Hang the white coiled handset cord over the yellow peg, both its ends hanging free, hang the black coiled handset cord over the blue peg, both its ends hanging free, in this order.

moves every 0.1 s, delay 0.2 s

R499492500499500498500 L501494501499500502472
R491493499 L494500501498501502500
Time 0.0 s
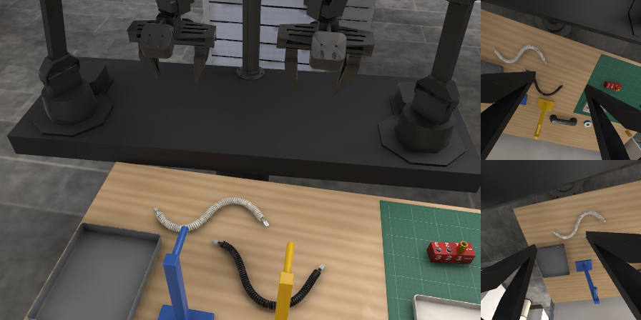C543 R470609424499600501599501486066 L533603405501600501599499486066

R478495497 L484511501498504502500
R461496494 L470525502497508502500
R447494491 L458540503496512502500
R442494491 L451547503495515502500
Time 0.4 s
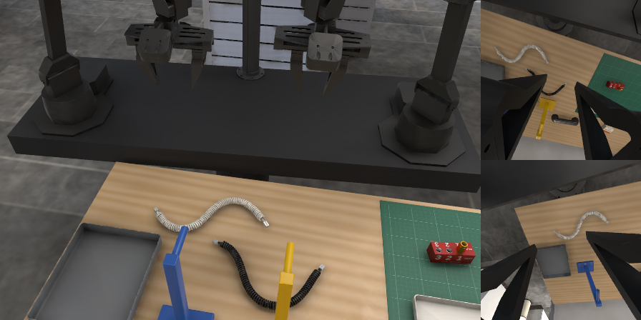C543 R467611423498600502599503487066 L531605405500600500599500484038

R444497492 L448551503494517503500
R453498495 L448553502493519503500
R462497497 L450554501493520503500
R474495499 L451554500493521503500
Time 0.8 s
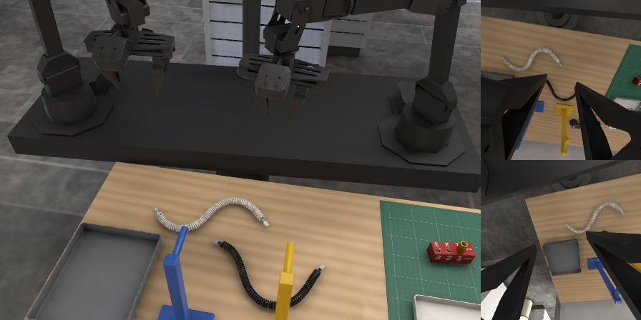C543 R449612420499600502599502487066 L515621406498600495595500468038

L453555500493521504500
R493492501 L455556499493519504500
L458556500493518504500
L464555500494515503500
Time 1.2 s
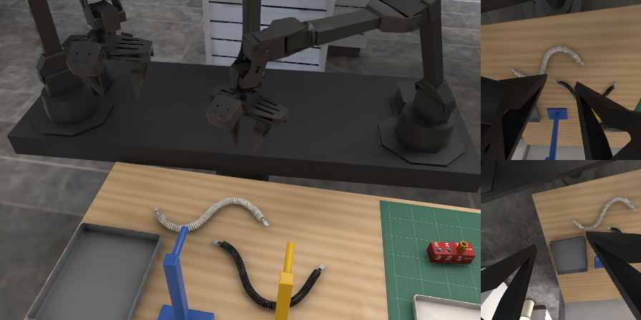C543 R441613420499600502599502486066 L500640406493599489584500446038

L470551501495513503500
L478543500496509502500
L486535500497506502500
L492524500
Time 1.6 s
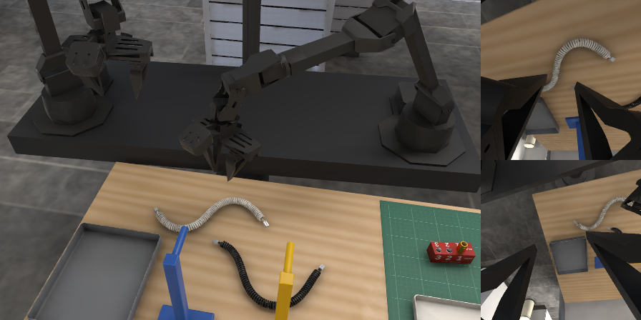C543 R441614420499600502599502486066 L489659407489598485574498433038

L496514500
L497505500
hold
L498497500
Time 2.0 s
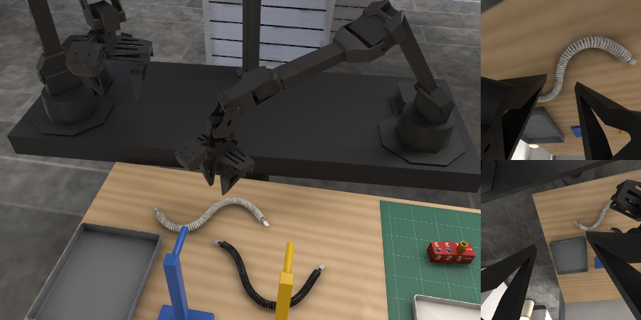C543 R441614420499600502599502486066 L486668406488598484572498431038

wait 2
L498503500
L497512500500501501500
L495521499
L494526498500502502500
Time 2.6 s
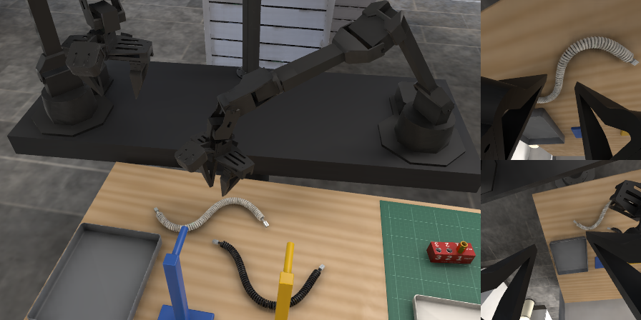C543 R441614420499600502599502486066 L486669406488598484572498431038

L494524497
L495518496
L496511495
hold
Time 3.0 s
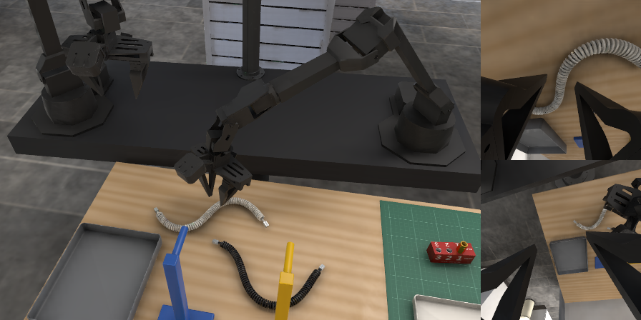C543 R441614420499600502599502486066 L485677406487598485571498429038

hold
hold
L496494497499500502462
hold
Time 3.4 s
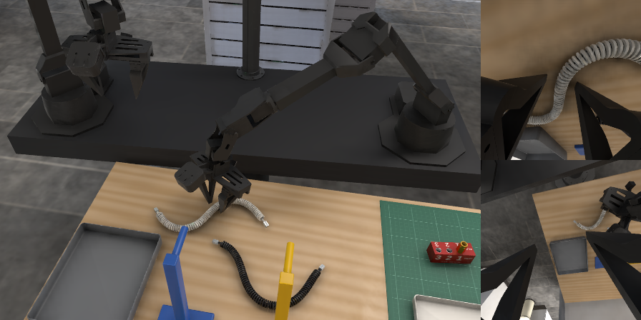C543 R441614420499600502599502486066 L485682406487598485571498429038

hold
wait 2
L497487497
L498477496
L499461494498502501500
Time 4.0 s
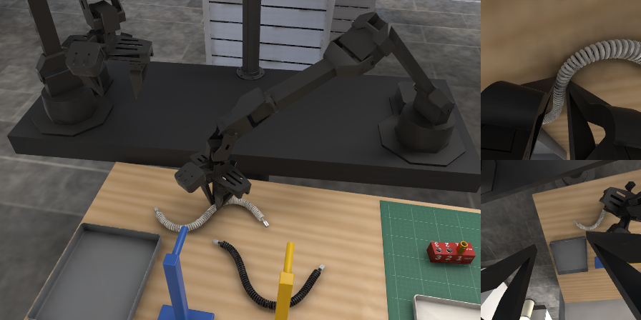C543 R441614420499600502599502486066 L485682406487598485571498429014

L500442491496505501500
L498421488492509502500
L497407486489513503500
L499405485487517502500
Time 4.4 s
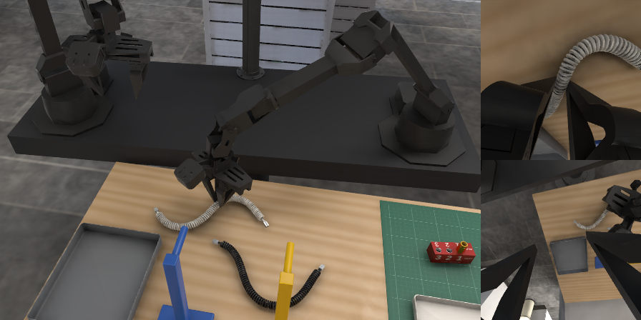C543 R441614420499600502599502486066 L487677405491598485568495427014

L502408485486519501500
L507413484486520501500
L511418481485520501500
L516423476485520501500
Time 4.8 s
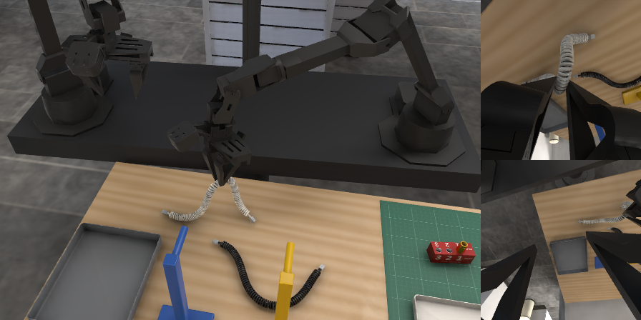C543 R441614420499600502599502486066 L488655401490596475552484416014

L521430469485519501500
L528439463485519501500
L534449459485519500500
L537457455485519500500
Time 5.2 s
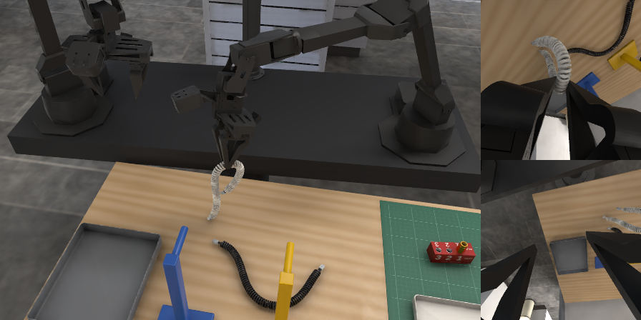C543 R441614420499600502599502486066 L493637394486593465528470409014

L540464452485519500500
L540470450485519500500
L539473449486518500500
L535476450488515501500
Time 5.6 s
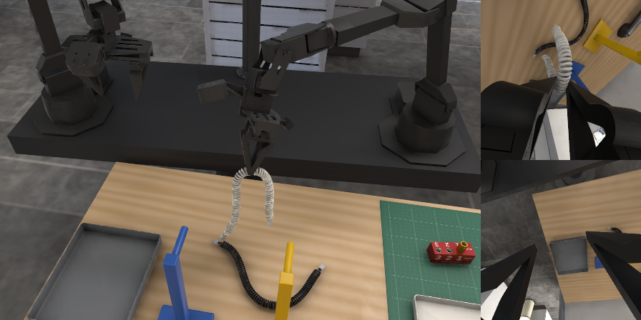C543 R441614420499600502599502486066 L502630382481588457508458410014

L530477454490512502500
L523478459491509502500
L517478464493507503500
L510479471494504503500
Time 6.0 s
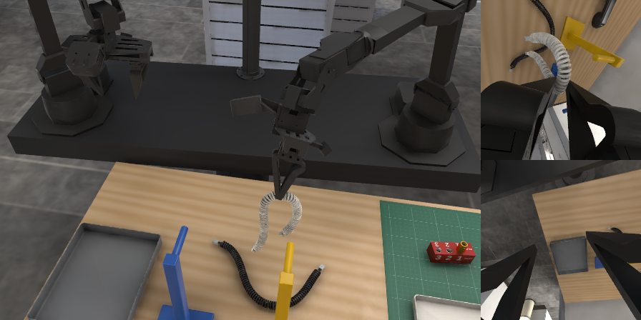C543 R441614420499600502599502486066 L514627363474583451487447416014

L503479476
L499483482
hold
hold
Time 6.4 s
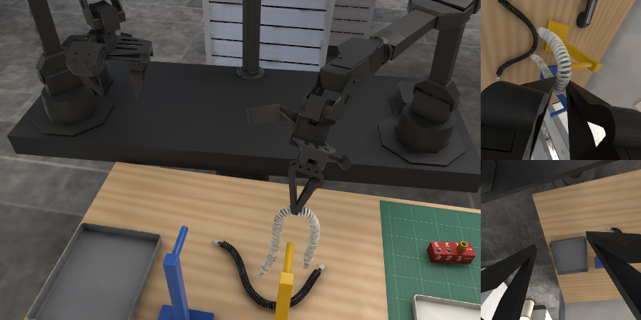C543 R441614420499600502599502486066 L518625355472581449484444419014

hold
hold
hold
hold
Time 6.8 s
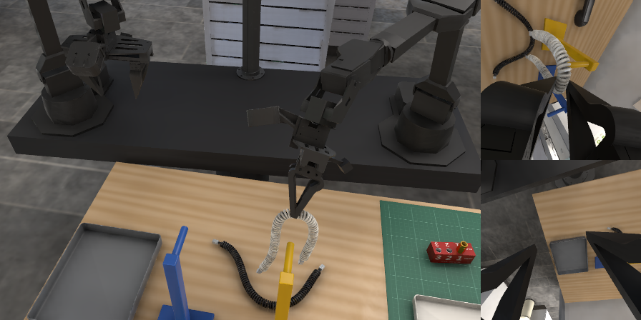C543 R441614420499600502599502486066 L518624353471581449484443419014

hold
hold
hold
hold
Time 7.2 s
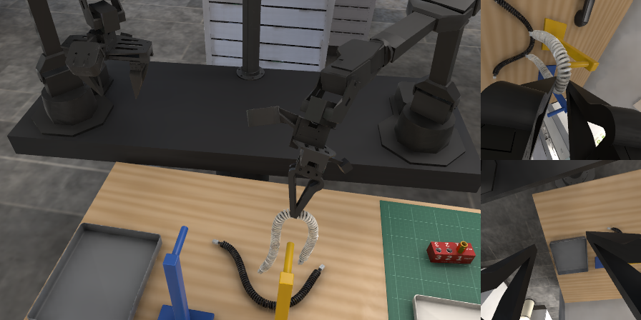C543 R441614420499600502599502486066 L518624353471581449484443419014

hold
hold
L499490496
L497491490
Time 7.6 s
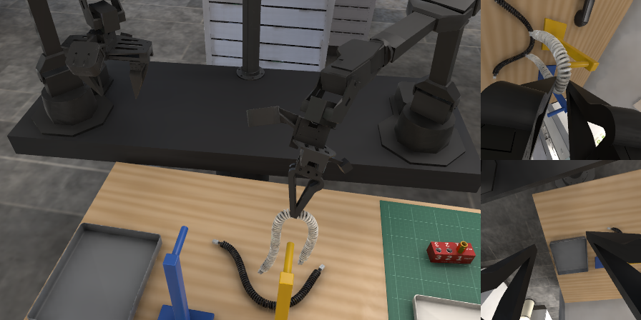C543 R441614420499600502599502486066 L518624353471581449484443419014

L496492482
L496493473
L496493467
L499497464
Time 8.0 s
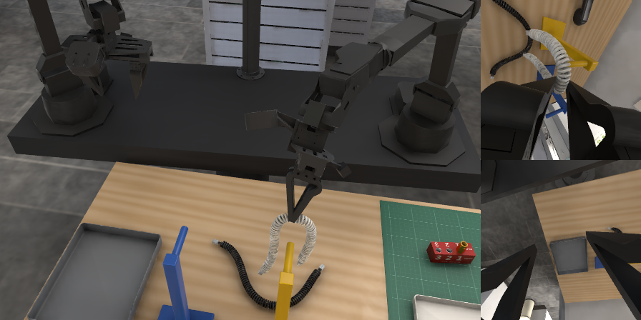C543 R441614420499600502599502486066 L517625350471581449483443420014

L503501465
L507504472
L510505480
L509502487
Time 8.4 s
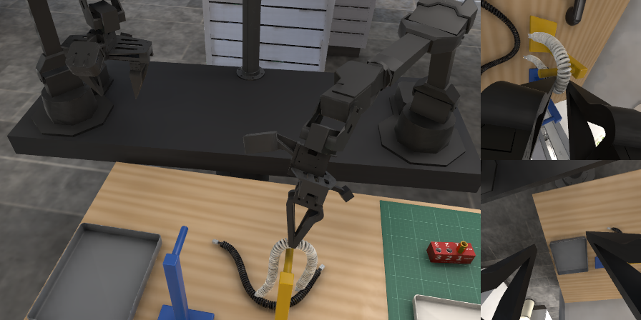C543 R441614420499600502599502486066 L516628340471581449483443419014

L507502493
L505500496
hold
hold
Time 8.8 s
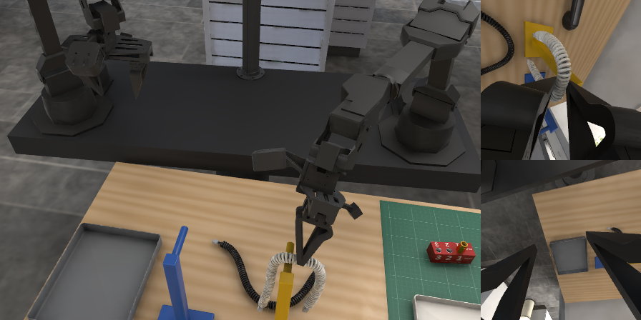C543 R441614420499600502599502486066 L519631336471581449484443420014

hold
hold
hold
hold
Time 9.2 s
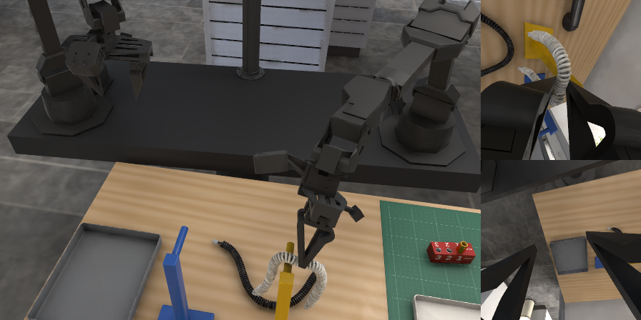C543 R441614420499600502599502486066 L519632336471581449484443420014

hold
hold
hold
hold
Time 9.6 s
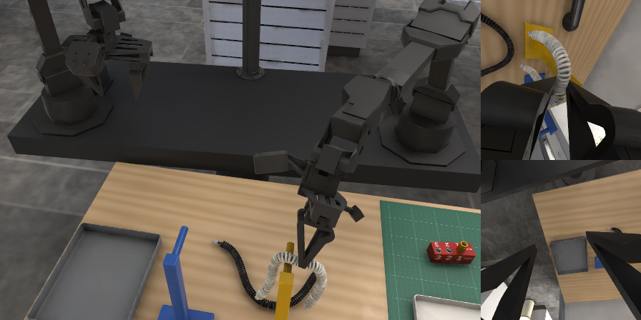C543 R441614420499600502599502486066 L519632336471581449484443420014

hold
hold
hold
hold
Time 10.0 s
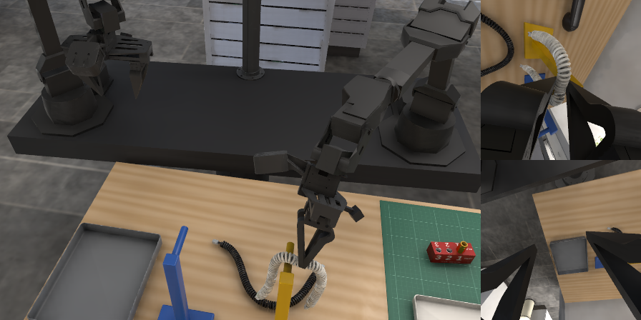C543 R441614420499600502599502486066 L519632336471581449484443420014

hold
L499486499498500502500
hold
hold
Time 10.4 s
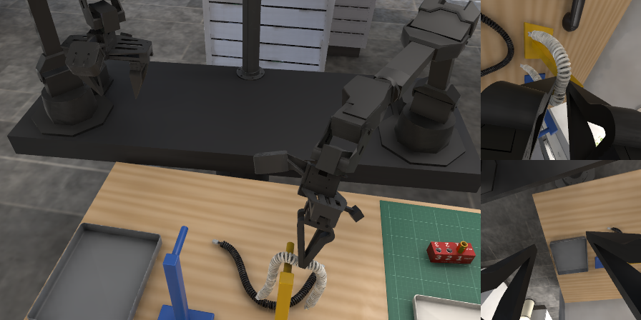C543 R441614420499600502599502486066 L519632336471581449484443419014

hold
R498491500497500498472 L499486499498500502524
hold
hold
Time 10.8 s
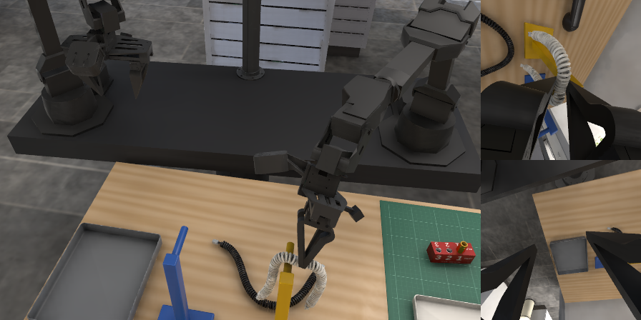C543 R441614420499600502599502486064 L519632336471581449484443419015

hold
R499492500 L500485499
R506496492496498498500 L504478504
R515503482494497497500 L509470511
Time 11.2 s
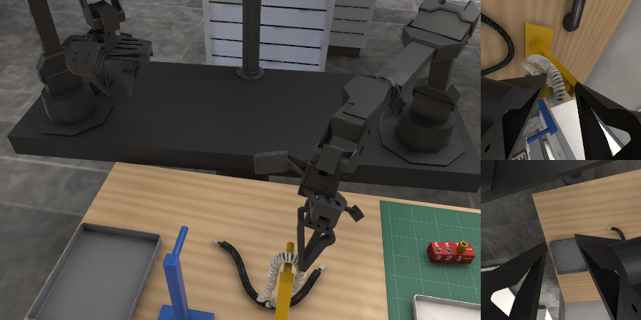C543 R441614420499600502599501486038 L519632336471581449484443419038

R528512470491494496500 L515457522
R539519461488492495500 L518444532
R547522456486489494500 L523443542
R551522454484488493500 L527450549497501502500
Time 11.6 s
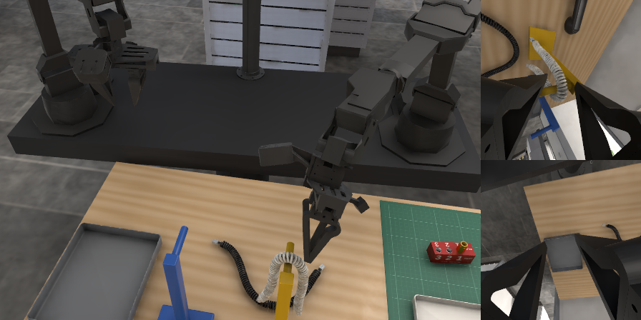C543 R446617414501600497599499490038 L522629340471581449484444419038

R551522453482487493500 L536461548
R551522452481486492500 L546470543
R550522452480485492500 L555478536
R550522452480485491500 L561483530
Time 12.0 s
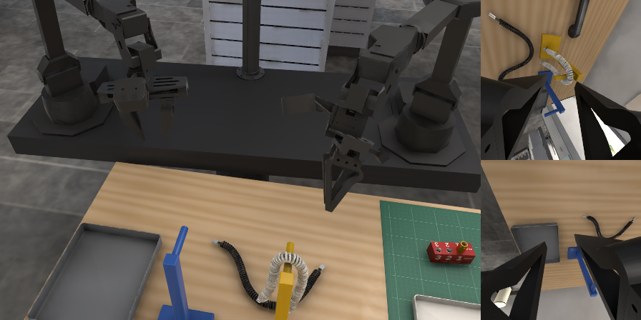C543 R459626401506599484600494502038 L530618352471581449483443419038

R549522452480485491500 L562486527
R550522453480485491500 L559487525
R549523454480486492500 L552488523
R549526455481486492500 L547488521
